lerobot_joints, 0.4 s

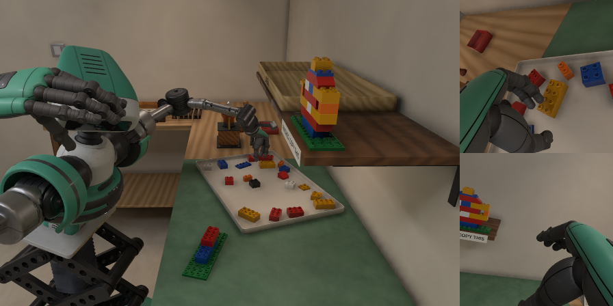R joints 13 92 74 91 105 -82 23, 404 -440 464, 58 42 -70, 80 -12 59, 96, tips 15 -12 123, 21 106 124, 4 106 125, -13 107 122, -28 104 102. L joints 142 66 -122 100 68 -96 98, 558 433 64, -1 0 -100, -34 -94 0, 39, tips 15 -20 124, 24 -74 125, 6 -74 125, -10 -40 66, -22 -39 60. Torso joints 132. Base. Camera 683 -865 621, -17 91 -39, 98 19 1
{"right_j1.pos": 12.8, "right_j2.pos": 92.1, "right_j3.pos": 73.8, "right_j4.pos": 91.3, "right_j5.pos": 105.3, "right_j6.pos": -82.2, "right_j7.pos": 22.6, "right_grip.pos": 100, "right_thumb_x.pos": 14.9, "right_thumb_y.pos": -12.0, "right_thumb_z.pos": 123.1, "right_index_x.pos": 21.1, "right_index_y.pos": 105.7, "right_index_z.pos": 124.2, "right_middle_x.pos": 4.0, "right_middle_y.pos": 106.4, "right_middle_z.pos": 125.3, "right_ring_x.pos": -12.5, "right_ring_y.pos": 106.7, "right_ring_z.pos": 121.6, "right_little_x.pos": -28.2, "right_little_y.pos": 104.4, "right_little_z.pos": 102.2, "left_j1.pos": 142.4, "left_j2.pos": 66.3, "left_j3.pos": -121.9, "left_j4.pos": 100.1, "left_j5.pos": 67.6, "left_j6.pos": -95.9, "left_j7.pos": 97.9, "left_grip.pos": 41, "left_thumb_x.pos": 15.1, "left_thumb_y.pos": -19.7, "left_thumb_z.pos": 124.1, "left_index_x.pos": 24.0, "left_index_y.pos": -74.1, "left_index_z.pos": 124.9, "left_middle_x.pos": 6.3, "left_middle_y.pos": -74.0, "left_middle_z.pos": 125.2, "left_ring_x.pos": -10.0, "left_ring_y.pos": -40.3, "left_ring_z.pos": 66.0, "left_little_x.pos": -21.5, "left_little_y.pos": -39.0, "left_little_z.pos": 59.8, "t1.pos": 132.5, "forward.pos": 0.0, "left.pos": 0.0, "turn_left.pos": 0.0}

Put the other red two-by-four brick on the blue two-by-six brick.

{"right_j1.pos": 12.8, "right_j2.pos": 92.1, "right_j3.pos": 73.8, "right_j4.pos": 91.4, "right_j5.pos": 105.2, "right_j6.pos": -82.2, "right_j7.pos": 22.5, "right_grip.pos": 100, "right_thumb_x.pos": 14.9, "right_thumb_y.pos": -12.0, "right_thumb_z.pos": 123.1, "right_index_x.pos": 21.1, "right_index_y.pos": 105.6, "right_index_z.pos": 124.2, "right_middle_x.pos": 3.9, "right_middle_y.pos": 106.3, "right_middle_z.pos": 125.3, "right_ring_x.pos": -12.6, "right_ring_y.pos": 106.7, "right_ring_z.pos": 121.6, "right_little_x.pos": -28.2, "right_little_y.pos": 104.3, "right_little_z.pos": 102.2, "left_j1.pos": 138.9, "left_j2.pos": 64.7, "left_j3.pos": -122.6, "left_j4.pos": 83.3, "left_j5.pos": 66.5, "left_j6.pos": -94.5, "left_j7.pos": 96.4, "left_grip.pos": 41, "left_thumb_x.pos": 15.3, "left_thumb_y.pos": -19.7, "left_thumb_z.pos": 124.1, "left_index_x.pos": 24.1, "left_index_y.pos": -74.2, "left_index_z.pos": 124.9, "left_middle_x.pos": 6.4, "left_middle_y.pos": -74.1, "left_middle_z.pos": 125.2, "left_ring_x.pos": -10.1, "left_ring_y.pos": -39.7, "left_ring_z.pos": 65.4, "left_little_x.pos": -21.3, "left_little_y.pos": -39.0, "left_little_z.pos": 59.9, "t1.pos": 132.6, "forward.pos": 0.0, "left.pos": 0.1, "turn_left.pos": 0.0}
